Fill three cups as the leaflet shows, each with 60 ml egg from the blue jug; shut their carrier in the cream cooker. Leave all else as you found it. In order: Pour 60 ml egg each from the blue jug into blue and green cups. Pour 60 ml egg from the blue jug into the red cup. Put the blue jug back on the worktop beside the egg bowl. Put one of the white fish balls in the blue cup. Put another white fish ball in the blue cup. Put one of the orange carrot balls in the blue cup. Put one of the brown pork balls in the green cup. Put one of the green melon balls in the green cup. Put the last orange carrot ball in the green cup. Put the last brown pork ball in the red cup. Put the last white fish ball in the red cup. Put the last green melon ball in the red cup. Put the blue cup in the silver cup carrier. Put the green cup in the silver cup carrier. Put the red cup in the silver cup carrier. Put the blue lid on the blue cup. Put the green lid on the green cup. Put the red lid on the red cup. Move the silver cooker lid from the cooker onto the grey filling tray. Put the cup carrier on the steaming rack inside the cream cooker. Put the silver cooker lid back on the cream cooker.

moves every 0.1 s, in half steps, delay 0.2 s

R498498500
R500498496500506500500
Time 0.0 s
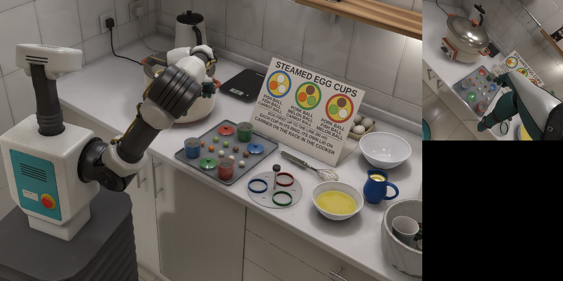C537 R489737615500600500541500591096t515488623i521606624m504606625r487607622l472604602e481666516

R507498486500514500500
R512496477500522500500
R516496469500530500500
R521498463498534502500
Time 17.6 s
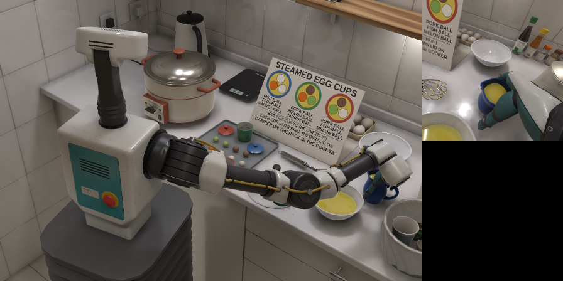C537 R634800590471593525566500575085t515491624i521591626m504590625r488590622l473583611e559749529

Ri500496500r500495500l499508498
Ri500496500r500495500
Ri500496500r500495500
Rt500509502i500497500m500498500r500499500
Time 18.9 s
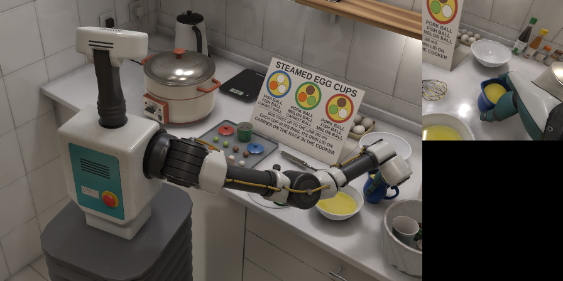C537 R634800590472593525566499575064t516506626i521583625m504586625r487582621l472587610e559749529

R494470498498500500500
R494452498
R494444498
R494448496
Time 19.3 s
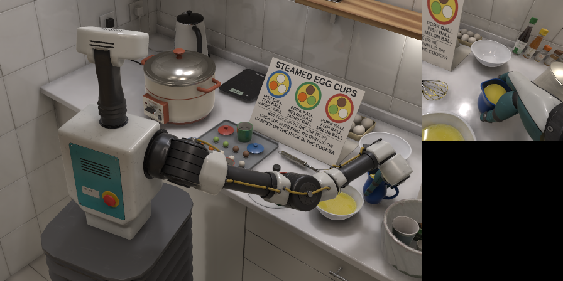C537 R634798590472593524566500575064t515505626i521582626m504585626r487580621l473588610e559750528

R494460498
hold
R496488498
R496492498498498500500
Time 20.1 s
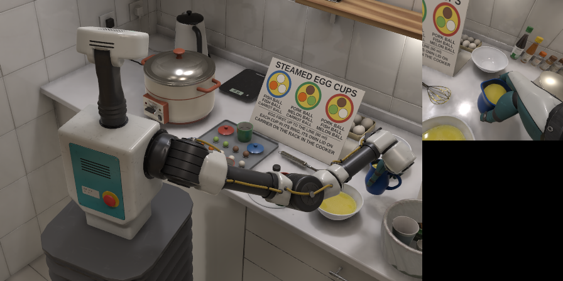C537 R634789590471593523565501576064t515505626i521582626m504585626r487580621l473588610e560748526

hold
hold
hold
hold
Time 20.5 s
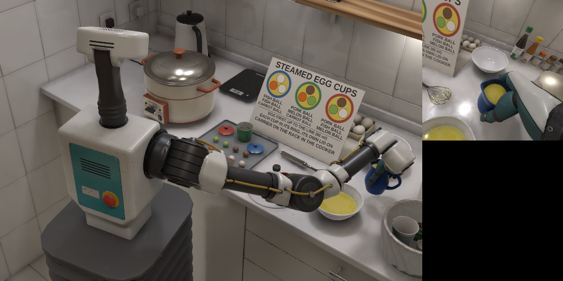C537 R634789590471593524565501576064t515505626i521582626m504585626r487580621l473588610e560749526

Rt502538494i499478496r501495500
R494490498
R494478498
R490466499
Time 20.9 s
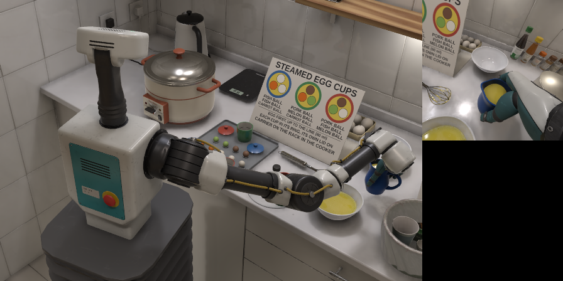C537 R634789590471593524565501576064t515505626i521582626m504585626r487581621l473588610e560749526

R480456503500496498500
R465454508500492498500
R449452513500488498500t502539494i500477496m501486498
R435452520500484498500
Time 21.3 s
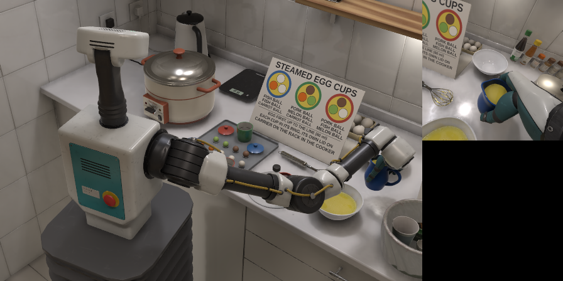C537 R632784591472593523564501577064t515505626i521582626m503585626r487581622l473588610e560749523

R426452521500482498500
R422452523502480498500
R431456519500482498500
R441462518500486500500
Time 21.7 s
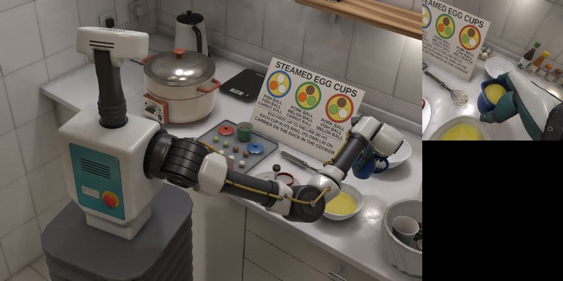C537 R620775594471593520556499583064t516505626i522582626m504585626r487580622l473588610e559751517

R457470513500490500500
R467478510500492500500
R482486503
R492490499502498500500
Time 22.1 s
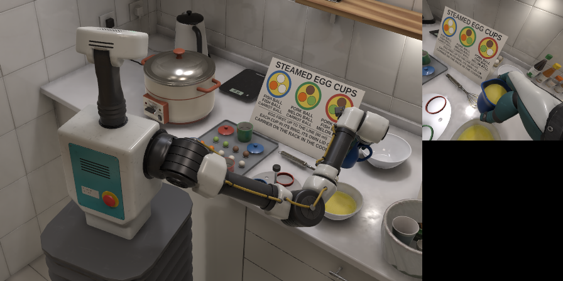C537 R608769598470594517547499588064t516505626i522582626m504585626r487580622l473588610e559752514

hold
hold
hold
hold
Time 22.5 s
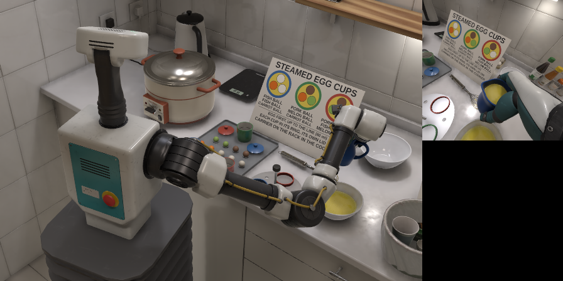C537 R606767599469594517545498589064t516505626i522582626m504585626r487580622l473588610e559752514

hold
R498494500
hold
hold
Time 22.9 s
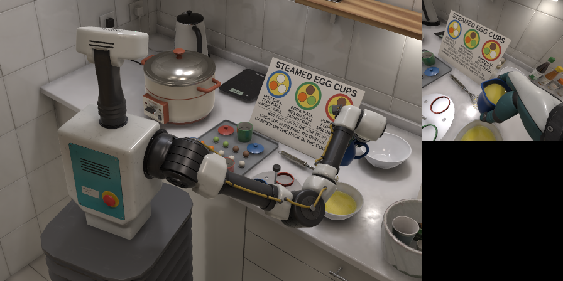C537 R606768599469594517545498589064t516505626i522582626m504585626r487580622l473588610e559752514

hold
B500502502
B498510508
B495523516
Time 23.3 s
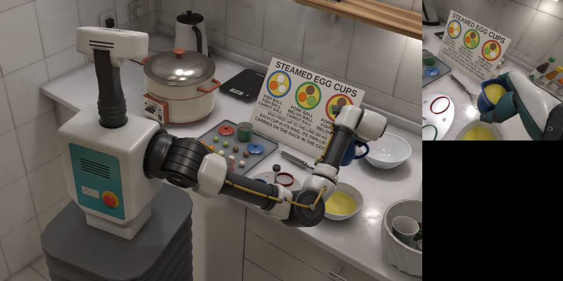C537 R606768599469594517545498589064t516505626i522582626m504585626r487580622l473588610e559752514

B493535525
B491545532
B489552537
B488556540
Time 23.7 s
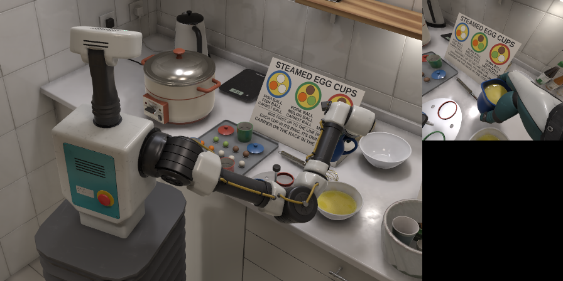C537 R595768608468593516541498591064t516505626i522582626m504585626r487580622l473588610e551752521

B488557541
R506496494 B488556540
B489551536
B491543531
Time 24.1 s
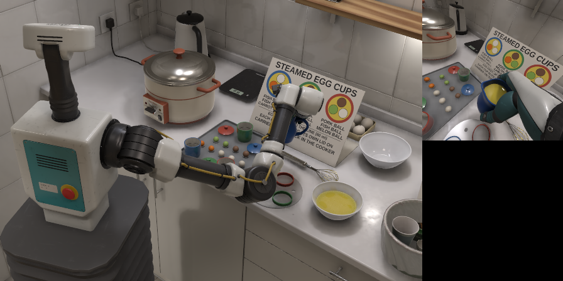C537 R559767631467594512529498596064t516505626i522582626m504585626r487580622l473588610e527752539

B493533524
B496521516
B498509507
hold
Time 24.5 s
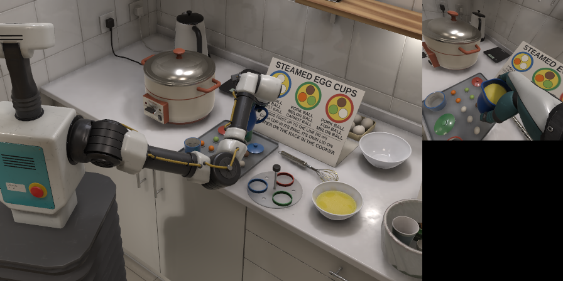C537 R529767645466594509520498598064t516505626i522582626m504585626r488580622l473588610e507752551

hold
hold
hold
hold
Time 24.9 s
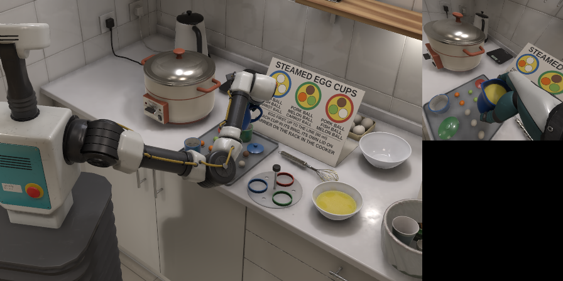C537 R528768647466593509519498598064t516505626i522582626m504585626r488580622l473588610e504752553

hold
hold
hold
hold
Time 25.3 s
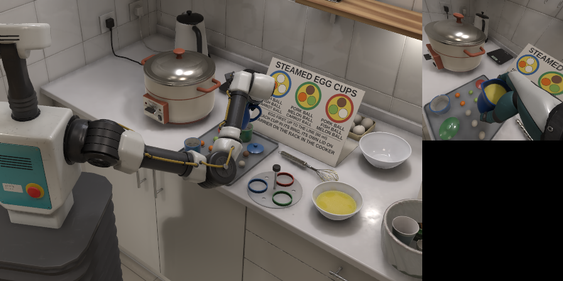C537 R526767647466594509519498598064t516505626i522582626m504585626r488580622l473588610e504752553

hold
hold
hold
hold
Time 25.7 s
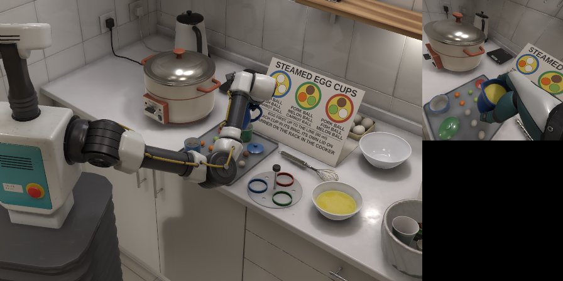C537 R527768647466594509519498598064t516505626i522582626m504585626r488580622l473588610e504752553

hold
hold
hold
hold
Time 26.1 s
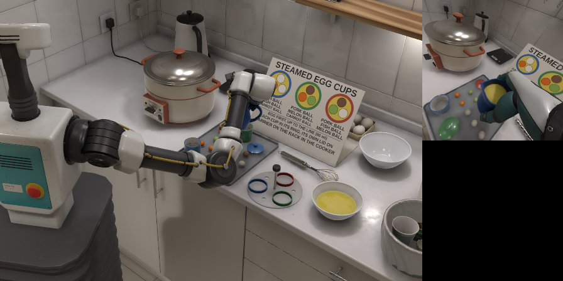C537 R527768647466594509519498598064t516505626i522582626m504585626r488580622l473588610e504752553

hold
R482500499500496500500
R466508500500492498500
R448518500500488498500
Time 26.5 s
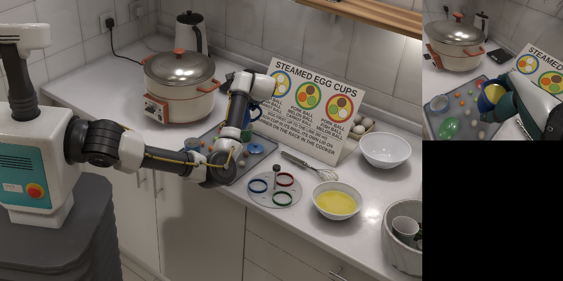C537 R527768647466594509519498598064t516505626i522582626m504585626r488580622l473588610e504752553

R434522501500486498500
R424528501502482498500
R420530502502480498500
R424528501500482498500
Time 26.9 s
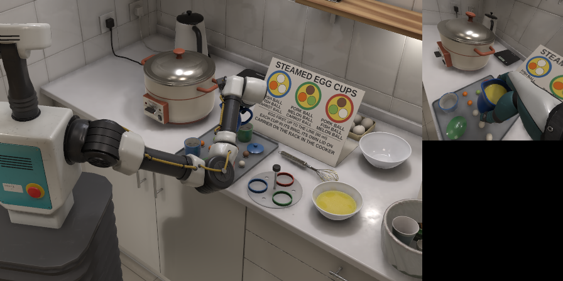C537 R517772647466594506511498599064t516505626i522582626m504585626r488580622l473588610e502757551

R434524501500486498500
R452516501500488498500
R466508500500492498500
R482500499
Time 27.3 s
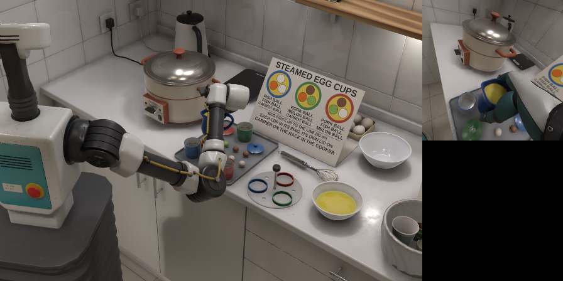C537 R502780648467594502498497600064t516505626i522582626m504585626r488580622l473588610e496764551

R492496497500498500500
hold
hold
hold
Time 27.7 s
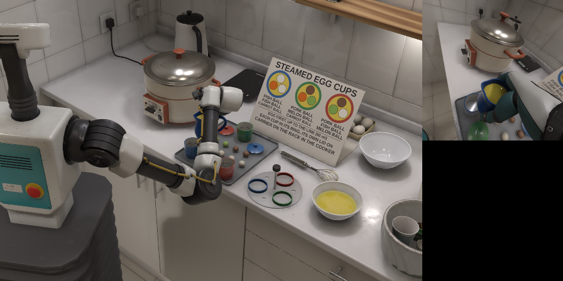C537 R497782648468595501494497600064t516505626i522582626m504585626r488580622l473588610e494767552

hold
hold
hold
hold
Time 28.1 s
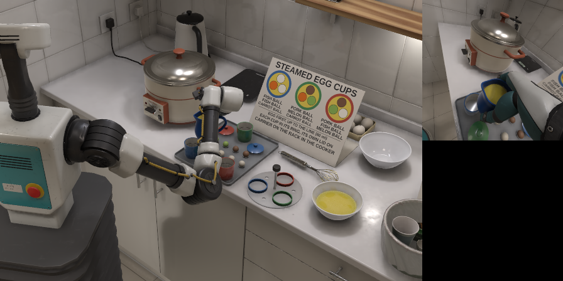C537 R497782648467595501494497600064t516505626i522582626m504585626r488580622l473588610e494766552

hold
R488500497500500494500
R478504495499502488500
R484500495500502476500
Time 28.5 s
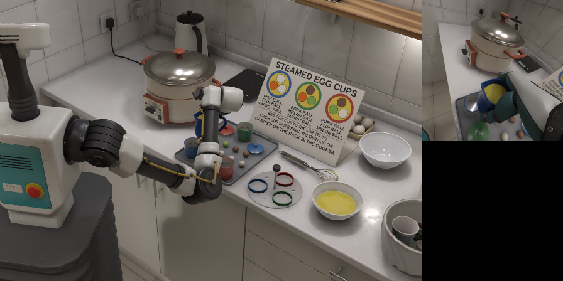C537 R497782648467595501494497600064t516505626i522582626m504585626r488580622l473588610e494766552

R500492498502500466500
R508500501503500462500
R510512501503500460500
R508520499503500460500
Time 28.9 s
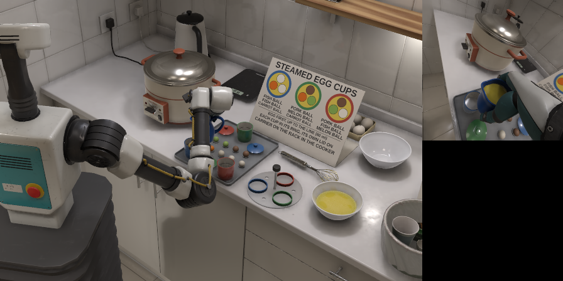C537 R496783647483599502495497600064t516505626i522582626m504585626r488580622l473588610e490771553

R508522499503500460500
R510524499503500460500
R512522499503500462500
R508514499502500472500
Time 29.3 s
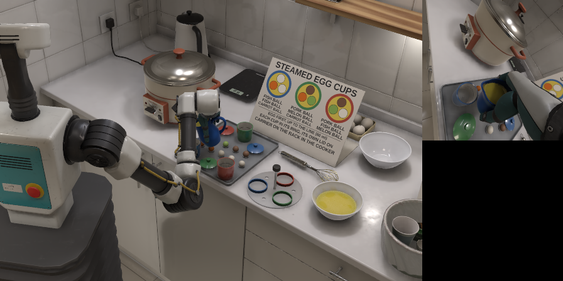C537 R500788648512599504494497600064t517505626i522582626m504585626r488580622l473588610e480778555

R500504498501500482500
R498498498501500488500
R496498500499500490500
R496498500501500490500
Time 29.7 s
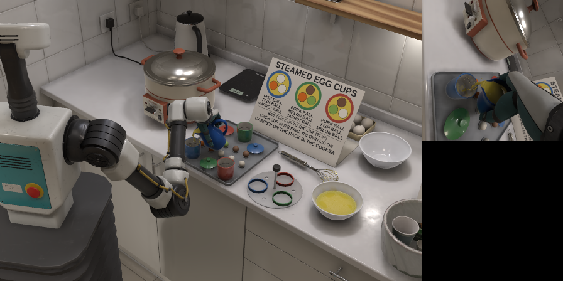C537 R503792648532595506493496600064t517505626i522582626m504585626r488580622l473588610e471784555

R496498500501498490500
R496496498501500492500
R498494498501500492500
R496494498501500492500
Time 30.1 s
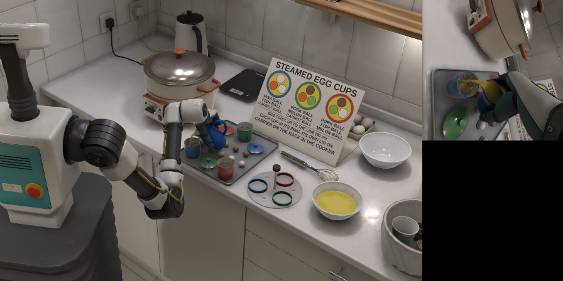C537 R503793648538592506493497600064t517505626i522582626m504585626r488580622l473588610e468785555

R496492498501500492500
R496492498500500494500
R496494500500500494500
R496494500500500494500
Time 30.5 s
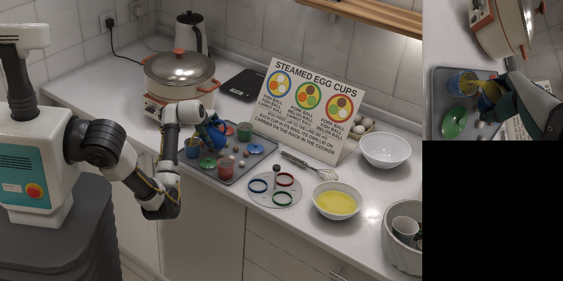C537 R503792648543590506493497600064t517505626i522582626m504585626r488580622l473588610e465786555

R496494498500500494500
hold
R498494498500500496500
R498496498500500494500
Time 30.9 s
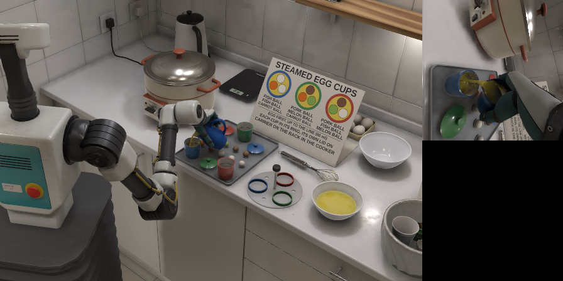C537 R503792648547588506493497600064t517505626i522582626m504585626r488580622l473588610e463787555

R496496498500500494500
hold
R496494500500500496500
R496494500500500494500
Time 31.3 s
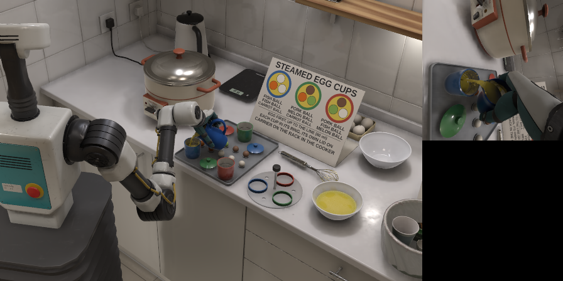C537 R503793648550587506492497600064t517505626i522582626m504585626r488580622l473588610e462788555

hold
R496494498500500496500
R496496498500500496500
R496496498500500496500
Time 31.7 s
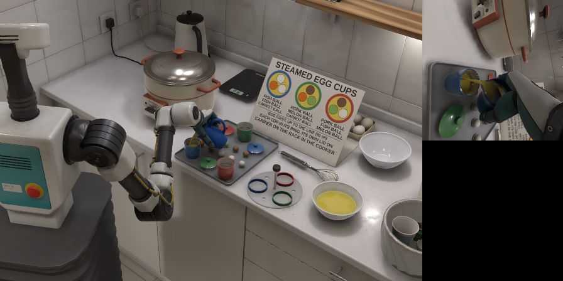C537 R503792648552585507492497600064t517505626i522582626m504585626r488580622l473588610e460788555

hold
R494494498501500512500
R494492498500500528500
R496486498498500536500r500494499
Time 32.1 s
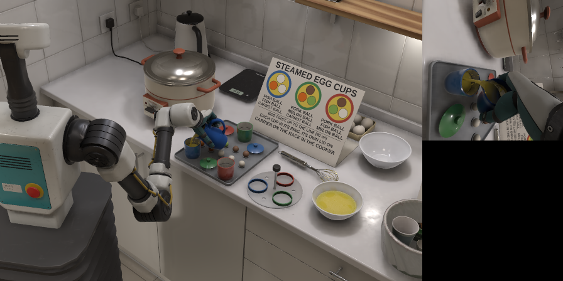C537 R503793648554584507492497600064t517505626i522582626m504585626r488580622l473588610e459788555

R494482498498500534500
R494484498498500522500
hold
hold
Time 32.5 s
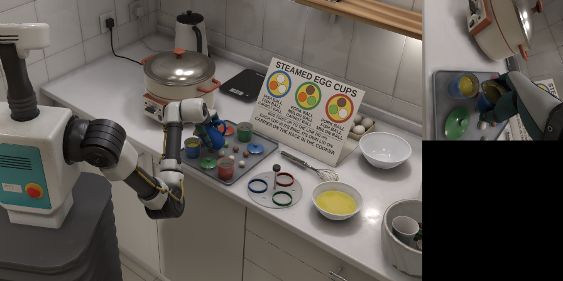C537 R502792648533594506493496600064t518505626i522582626m504585626r487579622l473588610e469784555

R496494500
hold
hold
hold
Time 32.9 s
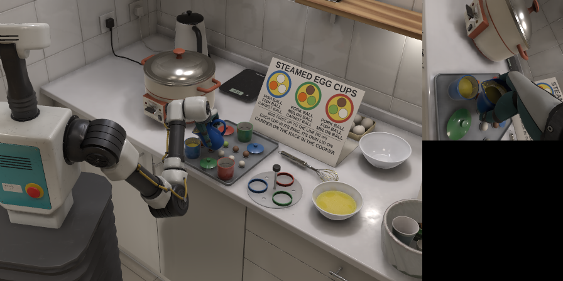C537 R501791648530595505493497600064t518505626i522582626m504585626r487579622l473588610e471784555

hold
hold
hold
hold
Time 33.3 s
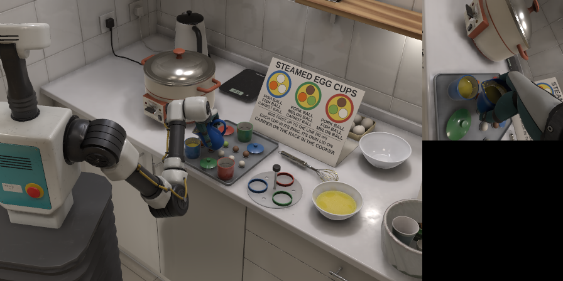C537 R502792648530595505493497600064t518505626i522582626m504585626r487579622l473588610e471784555

hold
hold
hold
R500478500
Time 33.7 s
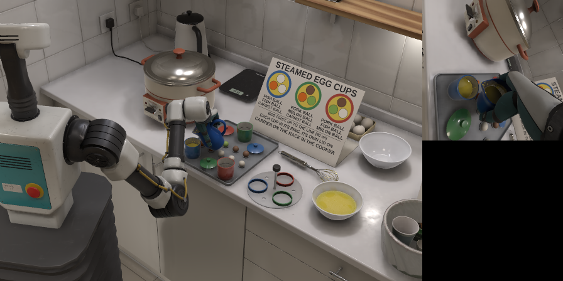C537 R502792648530595505493497600064t518505626i522582626m504585626r487579622l473588610e471784555

R508464503500502500500
R522462507500508500500
R537470513500514500500
R559472520500520500500
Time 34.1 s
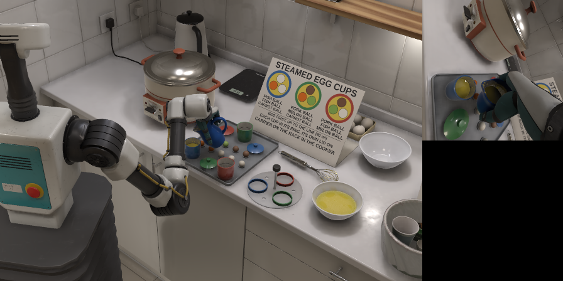C537 R503788648530595505494496600064t518505626i522582626m504585626r487579622l473588610e472782556

R572472527500524500500
R580472530500526500500
R576476527500526500500
R563480522500522498500
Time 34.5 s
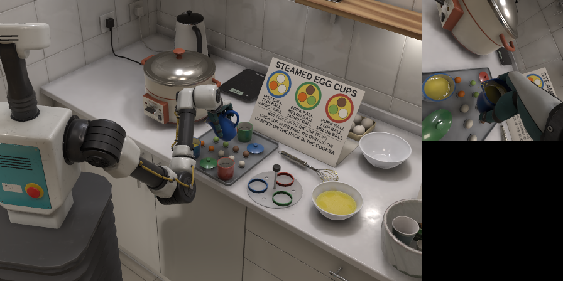C537 R515784653529596501508497600064t518505626i522582626m504585626r487579622l473588610e477776564

R547486517500516498500
R535492512502512498500
R531494510502512498500
R537502513500514498500
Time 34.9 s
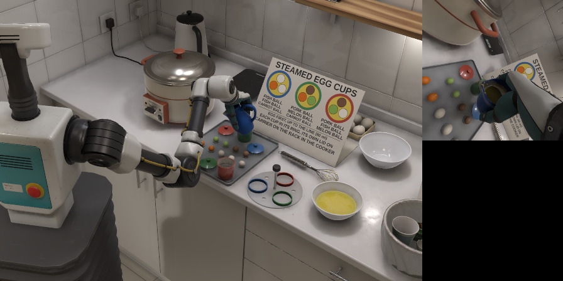C537 R529781658528596495523498597064t518505626i522582626m504585626r487579622l473588610e479769573

R549508517500516498500
R555520520500518500500
R553526518500518500500
R539524513500514498500
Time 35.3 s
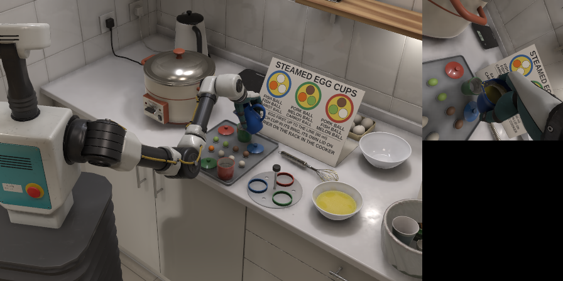C537 R538783661528596493533497594064t518505626i522582626m504585626r487579622l473588610e479764578

R526514508500510498500
R510502503
R500494500
hold
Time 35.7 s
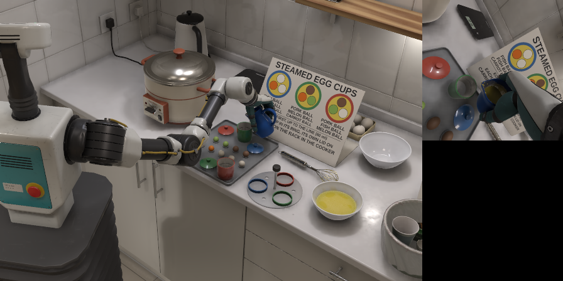C537 R548789665526596489543498590064t518505626i522582626m504585626r487579622l473588610e479758584

hold
hold
hold
hold
